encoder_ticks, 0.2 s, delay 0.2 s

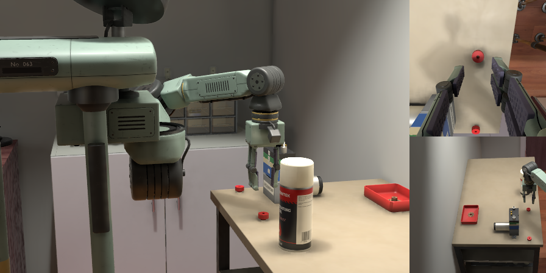R joints -89 106 60 134 58 99 38, 503 84 101, 0 0 -100, -100 -1 0, 40. Torso joints 597. Base. Camera 93 -1206 486, 20 96 -20, 98 -20 -1
1032,3251,2729,3573,2702,3177,2479,40,597,0,0,2048

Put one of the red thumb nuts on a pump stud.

1029,3223,2785,3612,2758,3144,2471,40,598,0,0,2048
